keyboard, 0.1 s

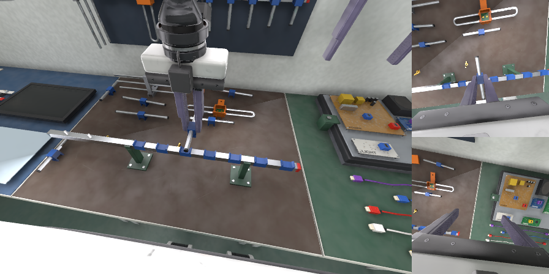R 348 162 360, 0 100 0, 99 0 -14, 128. L -32 272 251, 0 100 1, 99 0 -16, 19. Base. Head 8 52. Camera 434, 0 78 62, 100 0 0

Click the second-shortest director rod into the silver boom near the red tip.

L> d22 r3 s9 x19
